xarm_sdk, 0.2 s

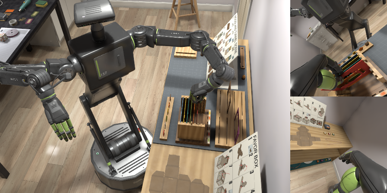R 374 -343 383, 0 0 -100, 100 0 0, 96, tips 15 -12 123, 21 106 124, 4 106 125, -13 107 122, -28 104 102. L 483 267 228, 7 -5 -100, 68 73 1, 0, tips 15 -41 124, 24 -54 125, 6 -54 125, -10 -42 59, -22 -41 53. Base. Camera 1189 -407 1332, -59 32 -74, 54 84 -7
right.set_servo_cartesian([374.2, -343.3, 382.7, -179.9, -0.1, 90.0])
right.set_gripper_position(850)
right.move_thumb(14.9, -12.0, 123.1)
right.move_index(21.1, 105.6, 124.2)
right.move_middle(3.9, 106.3, 125.3)
right.move_ring(-12.5, 106.7, 121.6)
right.move_little(-28.2, 104.4, 102.2)
left.set_servo_cartesian([483.1, 266.8, 228.5, 179.4, 4.9, 136.9])
left.set_gripper_position(0)
left.move_thumb(15.0, -40.5, 124.3)
left.move_index(24.2, -54.3, 125.4)
left.move_middle(6.4, -54.2, 125.2)
left.move_ring(-9.8, -41.8, 59.1)
left.move_little(-21.6, -40.6, 53.3)
base.move(0.0, 0.0, 0.0)

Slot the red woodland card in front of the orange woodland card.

right.set_servo_cartesian([373.7, -343.1, 383.0, -179.9, 0.0, 90.0])
left.set_servo_cartesian([484.1, 267.4, 197.5, 179.8, 4.5, 136.9])
left.set_gripper_position(3)
left.move_thumb(15.2, -45.7, 122.6)
left.move_index(23.7, -52.3, 124.7)
left.move_middle(6.2, -51.6, 124.2)
left.move_ring(-9.8, -41.9, 59.0)
left.move_little(-21.0, -40.6, 53.9)
